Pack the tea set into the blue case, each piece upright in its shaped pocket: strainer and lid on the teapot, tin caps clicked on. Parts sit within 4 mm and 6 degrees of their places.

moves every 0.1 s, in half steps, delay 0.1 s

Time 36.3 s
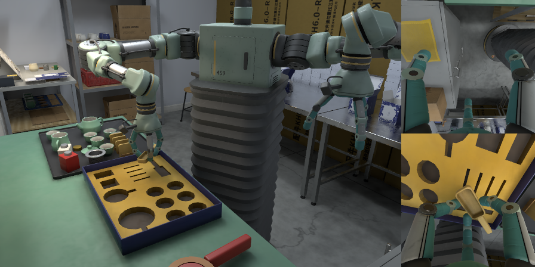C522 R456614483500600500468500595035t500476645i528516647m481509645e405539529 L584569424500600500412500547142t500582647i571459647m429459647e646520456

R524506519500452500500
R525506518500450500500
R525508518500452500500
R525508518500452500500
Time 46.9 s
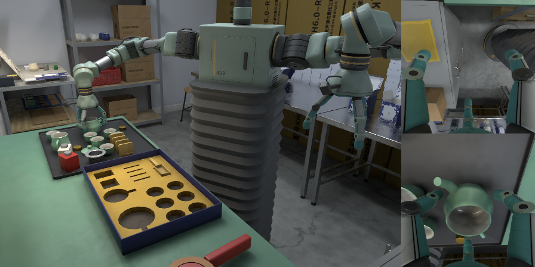C522 R371628588500600500504500600102t500441647i551530647m448530647e420546633 L584568424500600500412500547142t500582647i571459647m429459647e646520456

Ri496498500m504498500
Ri496498500m504498500
Rt500501500i496498500m504498500
Rt500502500i496498500m504498500
Rt500503500i496497500m499500500
Rt500503500i501500500m499500500
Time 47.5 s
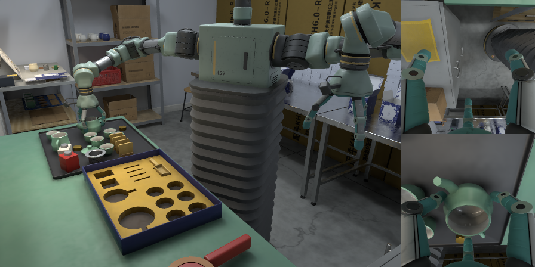C522 R371628588500600500504500600089t500447647i545526647m454527647e420546633 L584568424500600500412500547142t500582647i571459647m429459647e646520456

Rt500499500i499499500m501499500
Rt500506499i490494499m511494499
Rt500513498i481489497m519489497
Rt500518498i477486496m524487496
hold
R501490502i478487496
R501476502m522488496
R503450497500502500500
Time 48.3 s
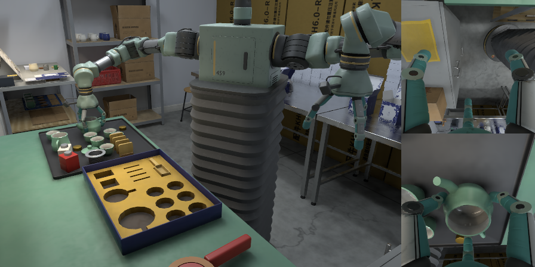C522 R371628588500600500504500600085t500449647i544525647m456525647e420546633 L584568424500600500412500547142t500582647i571459647m429459647e646520456

R508422491500504500500i477488496e509486511
R520408468500512500500e504488505
R537416432500524500500
R553436401500534500500
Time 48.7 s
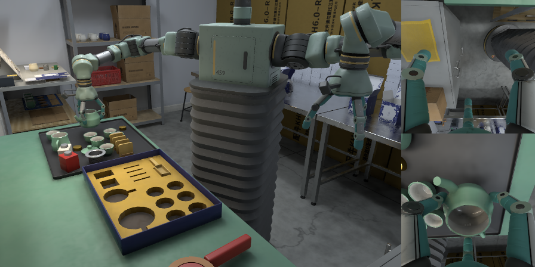C522 R372617586500600500508500600085t500449647i544525647m456525646e421544635 L584568424500600500412500547142t500582647i571459647m429459647e646520456

R564460379500542500500
R567478371500546500500
R570488369500546500500e444494430
R572494370500546500500
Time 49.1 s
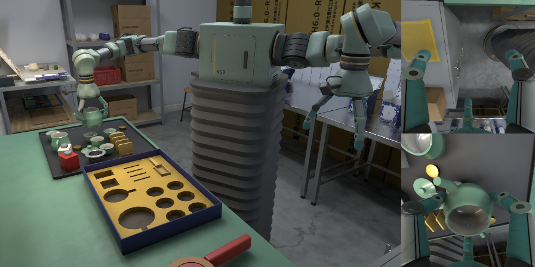C522 R382611566500600500531500595085t500449647i544525647m456525646e416542629 L584569424500600500412500547142t500582647i571459647m429459647e646520456

R570494372500548500500
R570494372499548498500
R572494370499548498500
R572496370499548498500
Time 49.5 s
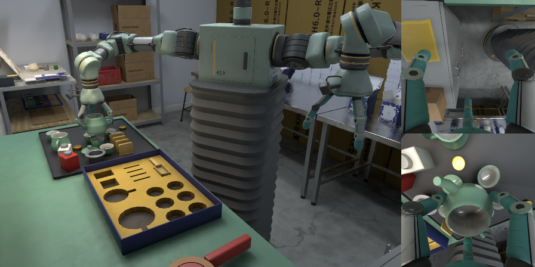C522 R393610545500600500555500584085t500449647i544525647m456525646e406539615 L584568424500600500412500547142t500582647i571459647m429459647e646520456

R570496369500548500500
R572498370500548500500e458458350
R570496369498548501500
R572496370497548500500
